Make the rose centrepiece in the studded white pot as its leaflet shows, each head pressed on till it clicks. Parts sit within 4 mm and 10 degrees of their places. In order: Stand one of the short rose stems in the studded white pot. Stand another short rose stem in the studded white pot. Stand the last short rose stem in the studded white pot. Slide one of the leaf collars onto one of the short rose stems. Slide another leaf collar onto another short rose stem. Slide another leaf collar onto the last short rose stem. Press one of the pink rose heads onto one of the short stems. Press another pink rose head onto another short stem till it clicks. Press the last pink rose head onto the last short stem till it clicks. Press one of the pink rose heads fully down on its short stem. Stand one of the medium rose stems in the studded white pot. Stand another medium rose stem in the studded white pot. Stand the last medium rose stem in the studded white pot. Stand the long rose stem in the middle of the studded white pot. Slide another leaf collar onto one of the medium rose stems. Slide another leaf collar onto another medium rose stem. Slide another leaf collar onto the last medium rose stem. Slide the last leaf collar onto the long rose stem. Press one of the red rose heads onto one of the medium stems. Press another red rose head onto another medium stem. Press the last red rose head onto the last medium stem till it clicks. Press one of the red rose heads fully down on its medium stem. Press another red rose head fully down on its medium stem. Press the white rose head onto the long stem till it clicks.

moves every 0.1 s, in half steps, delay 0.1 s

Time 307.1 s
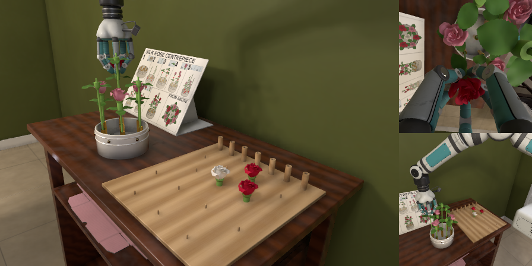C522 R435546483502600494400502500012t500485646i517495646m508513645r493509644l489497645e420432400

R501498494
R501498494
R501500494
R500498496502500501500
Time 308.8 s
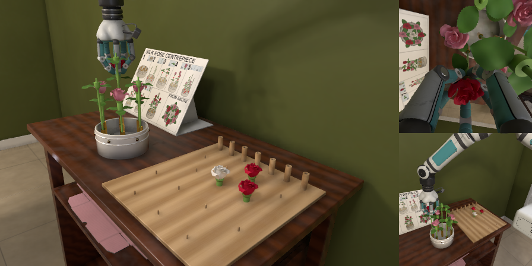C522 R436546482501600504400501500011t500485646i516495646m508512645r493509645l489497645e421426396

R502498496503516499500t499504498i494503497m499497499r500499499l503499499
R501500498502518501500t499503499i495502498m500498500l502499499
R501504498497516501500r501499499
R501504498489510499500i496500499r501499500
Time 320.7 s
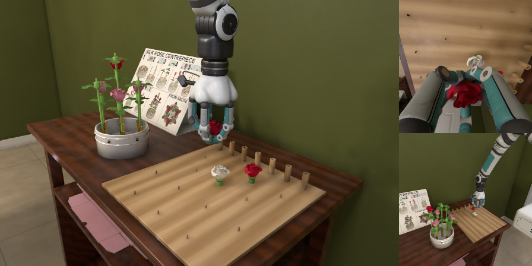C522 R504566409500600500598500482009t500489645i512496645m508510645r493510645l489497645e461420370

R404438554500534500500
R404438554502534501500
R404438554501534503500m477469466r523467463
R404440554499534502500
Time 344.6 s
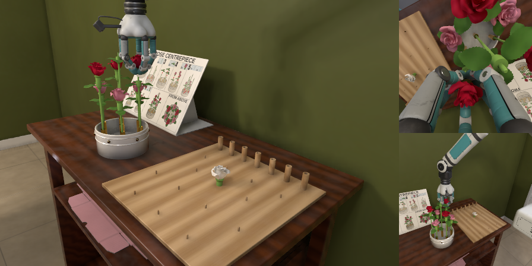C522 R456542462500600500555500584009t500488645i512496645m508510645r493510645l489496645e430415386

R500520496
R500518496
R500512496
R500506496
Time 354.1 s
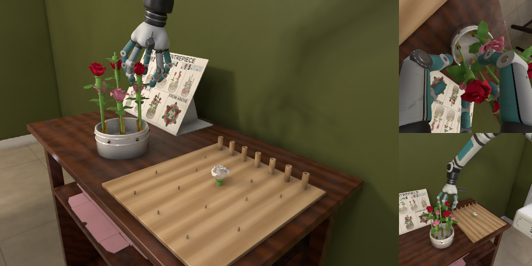C522 R460546461475596512436474572078t500453647i544485647m527538646r473538647l456485647e440419384

hold
Rt500502500i498501500m499499500r501499500l502501500
R499498497t500505500i495502500m497496500r503496500l505502500
R499500497t500508500i492503500m495493500r505493500l508503500
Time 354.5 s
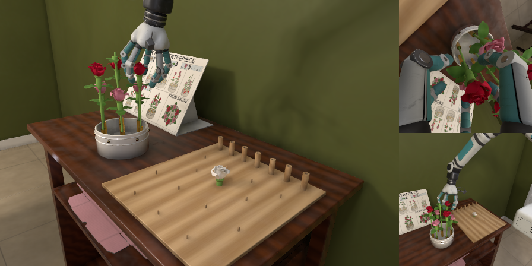C522 R460546461475596512436474572074t500455647i543486647m526537646r473537647l457486647e440419384

R497498496499500497500t500510500i490503500m494491500r506491500l510503500
Rt500511500i489503500m493491500r507491500l511504500
R496496498499500497500t500511500i489504500m493491500r507490500l511504500
R496496498t500511500i489504500m493490500r507490500l511504500
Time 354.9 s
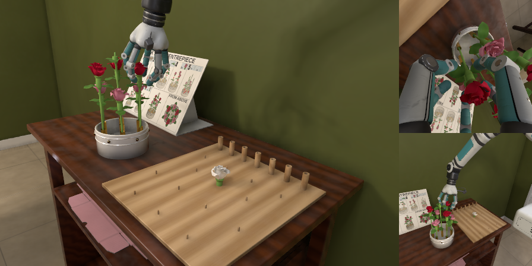C522 R460546460476597511436476572052t500467647i532489647m520528647r480528647l468490647e440418384

R496496498502500496500t500511500i489504500m493490500r507490500l511504500
R496496498500500496500t500511500i489504500m493490500r507490500l512504500
R496496498t500511500i488504500m493490500r507490500l512504500
R496496498t500505500i495501499m497496499r503496499l505501499
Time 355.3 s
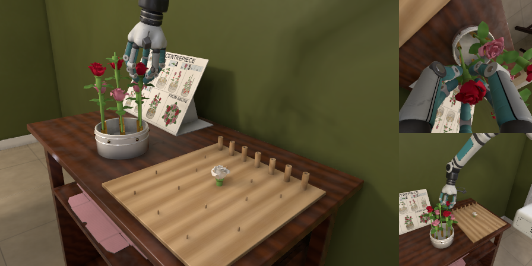C522 R459546461479597511435478573025t500480647i520494647m512517647r488517647l481494647e439418384

R496496498t500501498i497501496m497496496r502497496l503501496
R496496498501500498500t500502496i495502494m495494493r504495494l506501494
R496496498t500503496i493502494m494492493r505493494l507502494
R496496498r505495496l506502497
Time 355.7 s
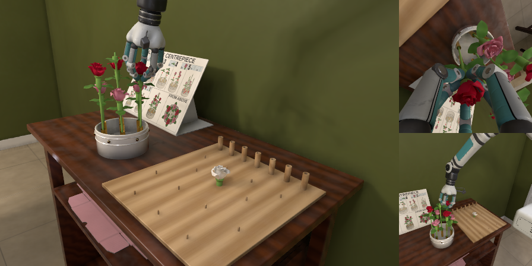C522 R458546461480597511435478573015t500485644i514495644m510513644r490512644l487495643e438417384

R496498498499500497500i495502498m496495497l504502498
R495500497
R495500497499500497500
R497500496498500495500
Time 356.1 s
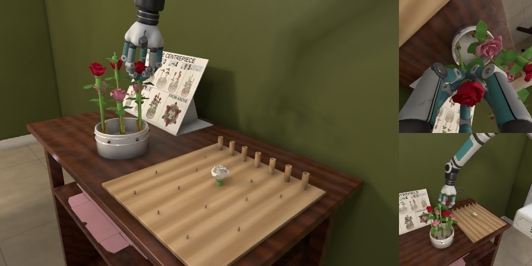C522 R458546461482598510434480573014t500485643i514495644m510512644r491511643l487496643e437417385

R497502496498500490500i495503497
R495502496498500486500
R495502496498500486500l505502497
R497500496496500489500m496496497
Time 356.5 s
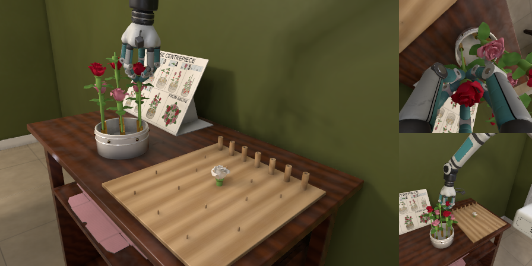C522 R457547461489599509433486573014t500485643i514495643m509512644r491511643l487496643e435416385

R499500497498500495500
R501500498l505501497
Rr503497498
hold
Rm497497498
Rt500501500
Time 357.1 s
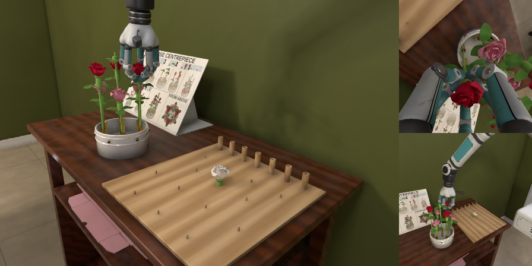C522 R457547461493599507433490573013t500485643i513495643m509512643r491511643l487495643e433416385

Ri496501498m498498498r502498498l504501498
R499496497i499500500m499499500r501499500l501500500
R499494497t500500499i501500500m501500500r500501500l499500500
Rt500499500
Rt500499500m500501500r500501500
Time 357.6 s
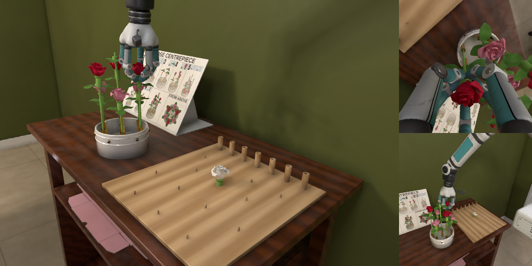C522 R457546461493599507433490573015t500485643i515495644m510512644r490512644l486495643e433416385

Rt500499500i501500500l499500500
Rt500499500r499501500
hold
hold
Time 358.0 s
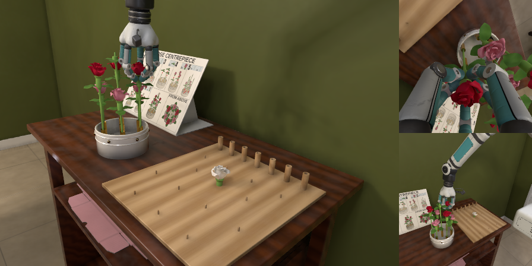C522 R457546461493599507433490573017t500484644i515495644m510513644r490513644l485495643e433416385

Rt500496503i504499503m502502502r499503503l496499503
Rt500500503i500500503m500500502r501500503l499500503
Rt500504502i496501502r503497502l501500502
Rt500504501i497501501m498498501r503497501l503501501
Rt500505500i495502500m497497500r503496500l504501500
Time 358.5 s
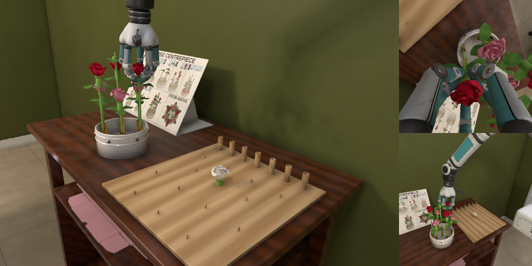C522 R457546461493599507433490573018t500483646i516495647m510514646r490514647l483495646e433416385

Rm497496500l504502500
Rt500502499i497501498m499498499r502497498l502501499
Rt500504497i493502495m497495496r505493495l506502496
Rt500507495i489504493m494491493r508490492l510503493
Rt500508495i489504493m493491493r508490492
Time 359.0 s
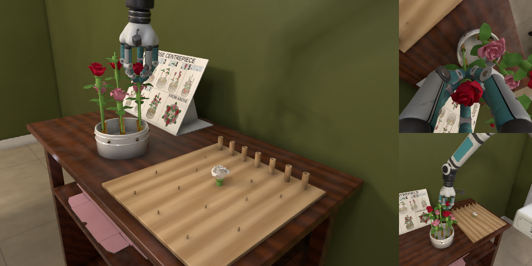C522 R457546461493599507433490573012t500487646i513496646m508512646r492511647l487496646e433416385

Rm494492494
Rr507491494
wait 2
R499494497496500498500
R498492499491500496500t500506497i491503495m495493496r506492494l507502496
R497494501490500498500t500505497i492503496m496494496r506492495l506502497
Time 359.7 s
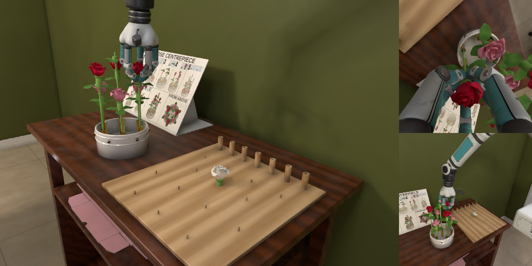C522 R457546461494600505432492573011t500487646i513496646m508511645r492511646l488496645e433416386

R497498501490500498500m496494497
Rt500505498i493502496m496495497r505493496l505502497
Rr505494496
hold
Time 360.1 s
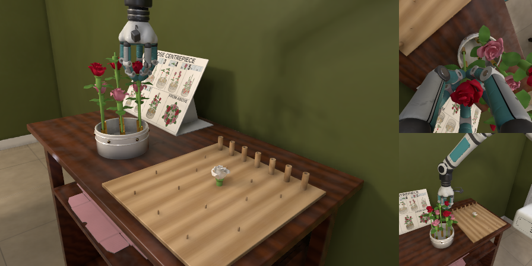C522 R457546462495600500432497574011t500487646i513496646m508511646r492511646l488496645e432418387

hold
R499500497t500504498i494502497m497496498r504495497l504501498
R498504499t500503498i495502498m498498499r503496498l502501499
Ri496501498m499498499r503497498l501500499
Rt500502499i497501498m499499499r502497498l501500500
